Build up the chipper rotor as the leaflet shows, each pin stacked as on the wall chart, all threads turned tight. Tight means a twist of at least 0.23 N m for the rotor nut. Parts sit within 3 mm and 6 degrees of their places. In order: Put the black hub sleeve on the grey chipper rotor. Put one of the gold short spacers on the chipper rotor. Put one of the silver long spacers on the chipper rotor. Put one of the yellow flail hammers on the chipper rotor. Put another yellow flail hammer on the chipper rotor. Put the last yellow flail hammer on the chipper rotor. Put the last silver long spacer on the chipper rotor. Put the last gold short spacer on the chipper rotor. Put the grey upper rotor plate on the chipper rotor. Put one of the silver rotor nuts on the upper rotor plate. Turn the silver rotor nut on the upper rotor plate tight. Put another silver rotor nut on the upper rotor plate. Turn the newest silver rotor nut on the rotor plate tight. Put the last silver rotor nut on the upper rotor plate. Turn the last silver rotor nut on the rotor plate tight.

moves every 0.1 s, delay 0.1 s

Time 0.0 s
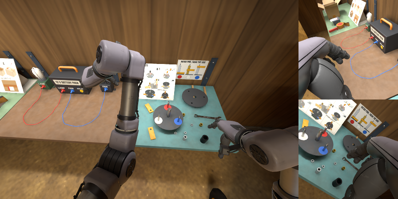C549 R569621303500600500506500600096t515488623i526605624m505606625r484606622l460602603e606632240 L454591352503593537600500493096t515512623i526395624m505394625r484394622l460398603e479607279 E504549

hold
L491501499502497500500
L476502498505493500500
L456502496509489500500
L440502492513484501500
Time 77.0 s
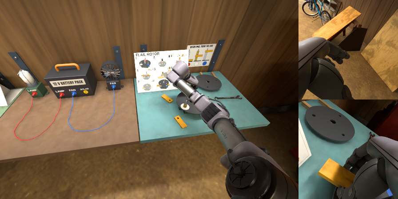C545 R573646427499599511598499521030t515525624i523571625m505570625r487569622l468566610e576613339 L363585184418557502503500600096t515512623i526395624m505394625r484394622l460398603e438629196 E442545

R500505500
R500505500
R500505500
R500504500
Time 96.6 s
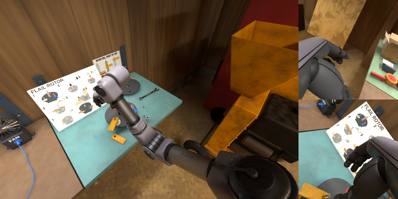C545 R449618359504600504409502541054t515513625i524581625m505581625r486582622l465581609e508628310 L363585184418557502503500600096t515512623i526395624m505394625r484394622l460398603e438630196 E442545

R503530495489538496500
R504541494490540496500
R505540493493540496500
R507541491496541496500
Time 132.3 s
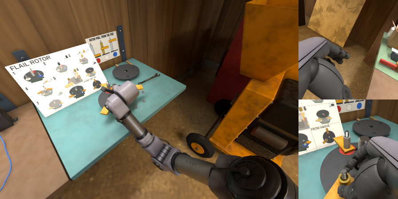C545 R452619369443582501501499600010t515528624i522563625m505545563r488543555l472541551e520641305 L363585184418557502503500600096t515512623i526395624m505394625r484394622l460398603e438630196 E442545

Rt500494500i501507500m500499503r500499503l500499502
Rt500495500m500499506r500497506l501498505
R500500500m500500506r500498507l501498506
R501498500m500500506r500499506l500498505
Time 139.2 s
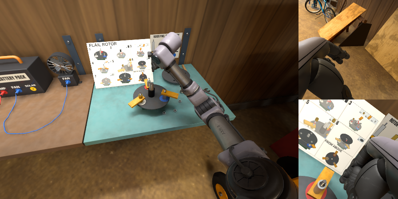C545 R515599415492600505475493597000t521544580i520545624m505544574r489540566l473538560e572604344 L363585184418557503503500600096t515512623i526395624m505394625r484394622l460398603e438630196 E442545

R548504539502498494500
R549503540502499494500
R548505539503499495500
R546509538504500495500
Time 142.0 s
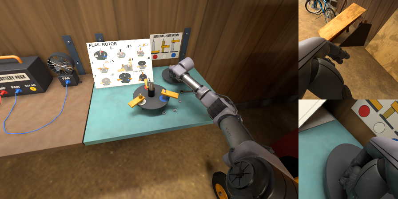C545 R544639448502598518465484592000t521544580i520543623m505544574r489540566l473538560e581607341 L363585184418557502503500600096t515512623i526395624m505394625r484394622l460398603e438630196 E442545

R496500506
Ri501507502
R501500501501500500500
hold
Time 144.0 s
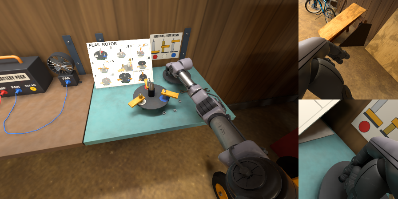C545 R539635455496596527454474585000t521544580i521552626m505544574r489540566l473538560e570606344 L363585184418557502503500600096t515512623i526395624m505394625r484394622l460398603e438630196 E442545

R503480488500471483500i500496499
R504482484501465479500i500496499
R504484483501463478500
R505485483500463478500
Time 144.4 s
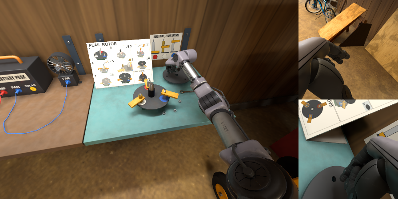C545 R541627450510595531416492554000t521544580i520548625m505544574r489540566l473538560e570599346 L363585184418557502503500600096t515512623i526395624m505394625r484394622l460398603e438630196 E442545

R504485483500464478500
R504486483500464478500
R504488484499467479500
R502492489499480487500
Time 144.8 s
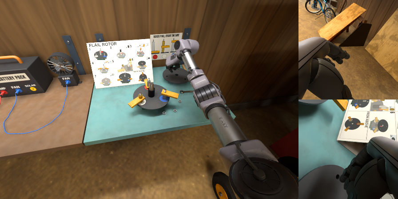C545 R544620443522589540402521506000t521544580i520547625m505544574r489540566l473538560e561591349 L363585184418557502503500600096t515512623i526395624m505394625r484394622l460398603e438630196 E442545

hold
hold
hold
hold
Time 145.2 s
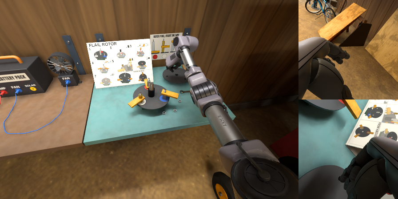C545 R544620442523588541403525500000t521544580i520547625m505544574r489540566l473538560e560590349 L363585184418557502503500600096t515512623i526395624m505394625r484394622l460398603e438630196 E442545

R500500500t500500508i501509503m500499504r500500501
Rt498491529i502523505m500505523r500498513l500498505
Rt496467542i504542503m500528544r500507537l500501526
Rt495449532i505548497m500552542r497544552l496525546
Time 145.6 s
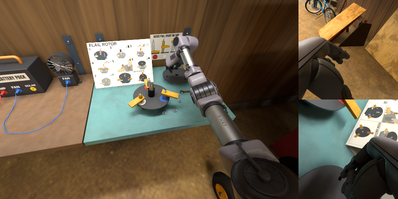C545 R544620442523588541403525500012t519534611i523572629m505550601r489538584l474535570e560590349 L363585184418557502503500600096t515512623i526395624m505394625r484394622l460398603e438630196 E442545

Rt497456513m500550524r495561539l489556539
Rt499474500m500530507r496550515l488557515
Rt499490498m500516500l493533497
Ri500502500r499512498l497512495
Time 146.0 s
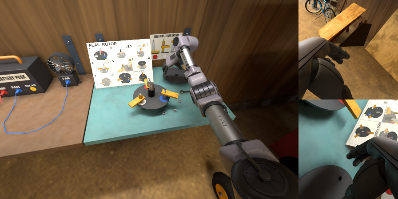C545 R544620442523588541403525500096t515489623i526605625m505601626r485599623l462592608e560590349 L363585184418557502503500600096t515512623i526395624m505394625r484394622l460398603e438630196 E442545

hold
R500501499500497498500t500502501i499495501m500498500r500500499l501496501
R502509493500485491500t500505501i499492501m500493500r501493500l502492503
R504517486501472483500t500509501i499491500m500490500r501490500l502490502
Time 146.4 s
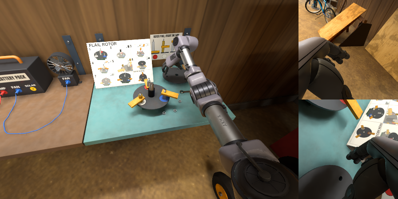C545 R545621441524587543405531491095t515490624i525597627m505602625r484601622l463588609e559590349 L363585184418557502503500600096t515512623i526395624m505394625r484394622l460398603e438630196 E442545

R505521483501465478500t500511501i500495499m500490500r501489500l502492500
R506521482500463477500t500511500i500497498m500490500r501489500l502491499
R506521482500463477500t500506499i500496499m500490500r501490500l502491500
R507521482500463477500t500504498i499493499m500489500r501490500l502491500
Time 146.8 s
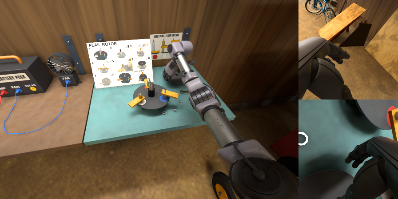C545 R547629435524578558437558448072t515503625i525591626m505589625r486587622l466577609e561599347 L363585184418557503503500600096t515512623i526395624m505394625r484394622l460398603e439630196 E442545

R508521482500464478500t500506500i499490500m500489500r501490500l502490500
R507518484500468481500t500509500i499490500m500489500r501489500l502491500
R504511491500480488500t500510500i499490500m500489500r501489500l501496500
R501504497t500511500i499489500m500489500r501489500l501497500
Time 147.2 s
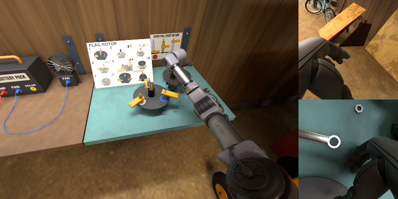C545 R549636429517572567483569430049t515512624i523578625m505575625r487573622l468566609e568608343 L363585184418557503503500600096t515512623i526395624m505394625r484394622l460398603e438630196 E442545

Rt500511500i499489500m500489500
R500500500t500511500i499489500m500495500r500495500
R500500500500500500500t500511500i500495500m500496500r500496500
R500500500t500505500i500496500
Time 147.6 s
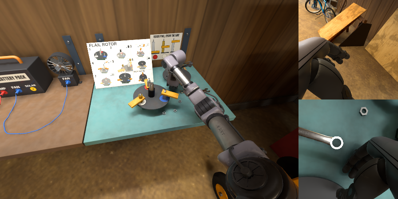C545 R549636429516572568483569430025t515526625i522565625m505565625r488565622l468564609e568608343 L363585184418557502503500600096t515512623i526395624m505394625r484394622l460398603e438630196 E442545

R500500500t500504500
Rt500504499i500496500m500498500
R501501501t500502500i500499500m500499500
R502506507m500501500
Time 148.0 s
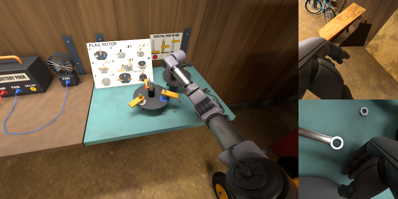C545 R550637429516572568483569430017t515531624i522562626m505563625r488563622l468564609e568608343 L363585184418557502503500600096t515512623i526395624m505394625r484394622l460398603e438630196 E442545

R503510514m500501500
R503509516
R503505516
R504502515501501500500
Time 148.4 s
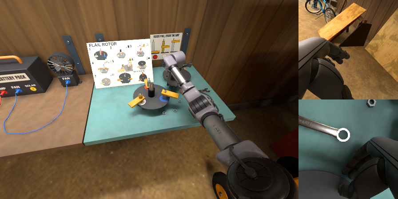C545 R551640435516572567483569430018t515530625i522563626m505564625r488563622l468564609e558605345 L363585184418557502503500600096t515512623i526395624m505394625r484394622l460398603e439630196 E442545

R503499512
R502495508500500499500
R501491504
R501491502
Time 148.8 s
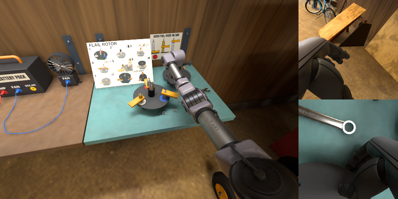C545 R552639438516572567483569430021t515530625i522566626m505565626r487567623l468564609e551598347 L363585184418557502503500600096t515512623i526395624m505394625r484394622l460398603e439630196 E442545

R501494502i500496499
Rt500504500i500496499l501496500
Rt500506500r500497499l501495500
Rl501495500
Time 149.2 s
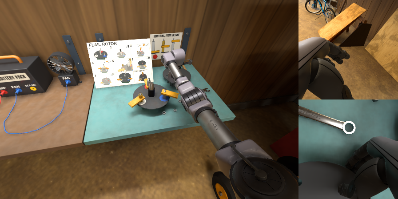C545 R552638439517572567484569430018t515533625i522567626m505566626r487567623l469561609e551598347 L363585184418557502503500600096t515512623i526395624m505394625r484394622l460398603e438630196 E442545

Rt500505500i500496499l501494500
Rt500505500l501494500
Rt500505500l501494500
Rt500505500i500496499
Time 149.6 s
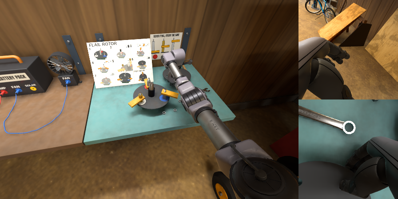C545 R552638439517572568484570430012t515539625i522567626m505566626r487568623l470554610e551598347 L363585184418557502503500600096t515512623i526395624m505394625r484394622l460398603e438630196 E442545

Rt500503499i500495499m500497499l499505500
Rt502514494i499488497m500494498r500495498
Rt503525487i498481494m500490496r501493498
Rt504527485i498478492m500488495r501492497
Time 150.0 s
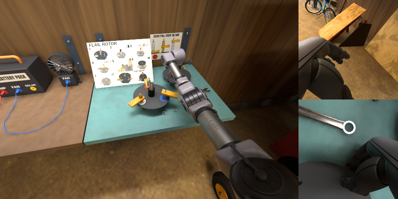C545 R552638439517572568484570430006t515545623i522567626m505565626r487568623l470559610e551598347 L363585184418557502503500600096t515512623i526395624m505394625r484394622l460398603e438630196 E442545

Rt504524487
Ri498478492m500488495
Rm500488495
hold
hold
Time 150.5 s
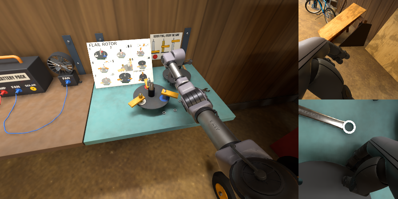C545 R552638439517571568484570431004t515546622i522566626m505565626r487568622l469559610e552599347 L363585184418557502503500600096t515512623i526395624m505394625r484394622l460398603e438630196 E442545

R499497493500500501500
R497497484501500500500
R496498477501500499500
R495499476501500500500
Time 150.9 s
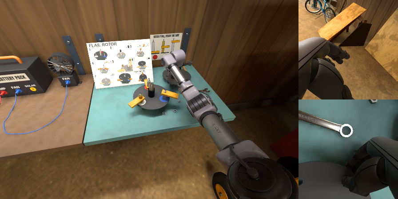C545 R551637434518569570484573433003t515546622i522564625m505564625r488566622l469559610e563607344 L363585184418557503503500600096t515512623i526395624m505394625r484394622l460398603e438630196 E442545

R494497477501500500500
R495494479501500500500
R496486485501499500500
R498477491502499500500
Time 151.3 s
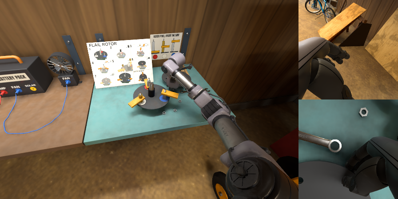C545 R549635425518566573485575436002t515546622i522564625m505563625r488565622l469559610e578608341 L363585184418557503503500600096t515512623i526395624m505394625r484394622l460398603e438630196 E442545

R499470497502500500500
R500468500502500500500t502521489r500498500
R500467502503500500500
R501468503504500499500
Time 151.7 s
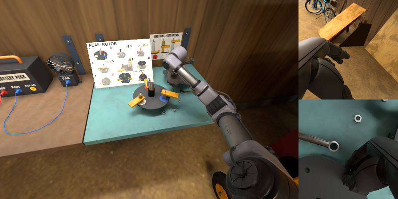C545 R548623425518563576485578439000t517548621i522565626m505561625r488560620l469559610e580603343 L363585184418557502503500600096t515512623i526395624m505394625r484394622l460398603e438630196 E442545

R501467505504500499500
R501469507504500499500t501519490i498478492r500498500
R501469509504500499500
R502471512504500498500
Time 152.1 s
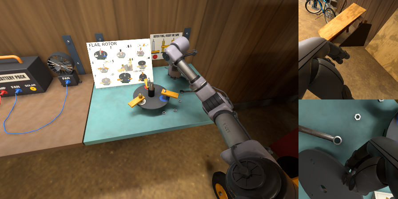C545 R549611428519558579486581443000t516548622i522565626m505561625r488559620l469559610e573602345 L363585184418557502503500600096t515512623i526395624m505394625r484394622l460398603e438630196 E442545

R503471515504499498500
R503473517503499499500r500498500
R504474520503500499500
R504477522
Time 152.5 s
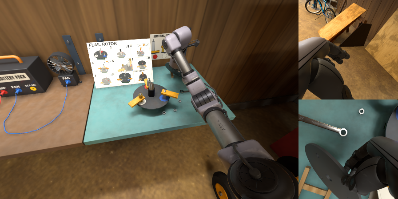C545 R551600435520556581486583446003t517546623i522566626m505561625r488557620l469559610e559597348 L363585184418557502503500600096t515512623i526395624m505394625r484394622l460398603e438630196 E442545

R504479523
R503481522t500523488m500493497r500498500
R501487515
R499492507503499499500
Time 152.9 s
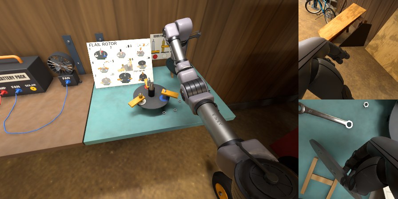C545 R553595442520556581486583446005t516545623i522566626m505563625r488555620l469559610e547584349 L363585184418557502503500600096t515512623i526395624m505394625r484394622l460398603e439630196 E442545

hold
hold
hold
R500498502501500499500
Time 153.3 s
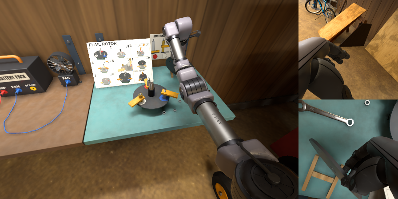C545 R553594443519555582487584447005t516545623i522566626m505563625r489555620l469559610e547585349 L363585184418557502503500600096t515512623i526395624m505394625r484394622l460398603e438630196 E442545

R500499502
R500501503
R500501503
R499496500500500500500
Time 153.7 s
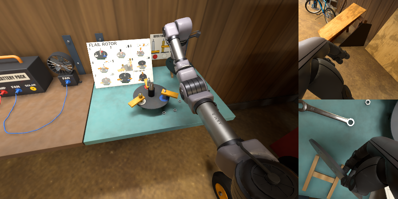C545 R553595443520554581487584447005t516544623i522566626m505563625r489555620l469559610e548585349 L363585184418557502503500600096t515512623i526395624m505394625r484394622l460398603e438630196 E442545

hold
R499496502
R499501502501499499500t504516491i499487495r500499500l500499500
Rt504510495i499491497m500497499
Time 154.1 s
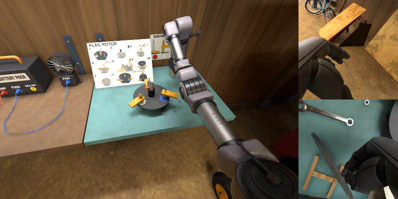C545 R553594443520554582487584448000t514554619i521558624m505559623r489554620l469559610e547585349 L363585184418557502503500600096t515512623i526395624m505394625r484394622l460398603e439630196 E442545

Rt503505498i499493498m500498500r500500501
R502503502t502500500i500496499m500500501l500499500
Rt501494503i500499500m500501501r500501501
Rt500480504i500501500m500502501r499507500l499504500
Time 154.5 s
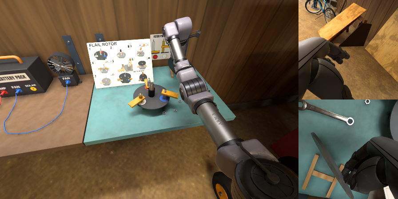C545 R553594443519554582487584448000t515551621i522560625m505559625r489555621l470558610e548585349 L363585184418557503503500600096t515512623i526395624m505394625r484394622l460398603e439630196 E442545

R502503501t500478504i500505501m500505501r499508500l499505500
R502503501t500483502i501506500m500505500r499509500l499506500
Rl499505500
hold
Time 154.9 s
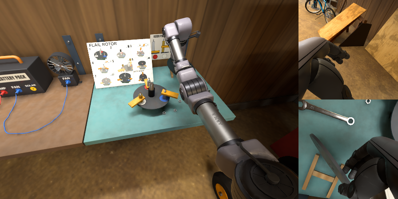C545 R553595443520554582487584448021t515529625i522567625m505564625r488565621l468564610e548586349 L363585184418557502503500600096t515512623i526395624m505394625r484394622l460398603e439630196 E442545

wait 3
Ri500498500
hold
Ri500497500
hold
Ri500497500
R501503501500501499500i500497500
R502506502501504499500i500497500
R502509503501505499500i500497500
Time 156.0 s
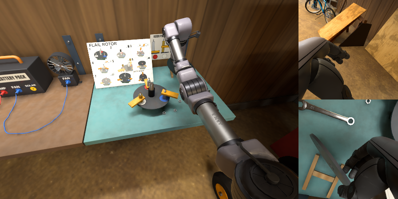C545 R553595443521553582487585448021t515529624i522565626m505565625r488565621l468566610e548586349 L363585184418557502503500600096t515512623i526395624m505394625r484394622l460398603e439630196 E442545

R502510503500506499500
R502511503500506500500t500503500i500499500m500497501r500497500l501497500
R501510503501506500500t500506499i500496499m500499500r501494500l501494500
R502511502501506499500t500507498i500495498
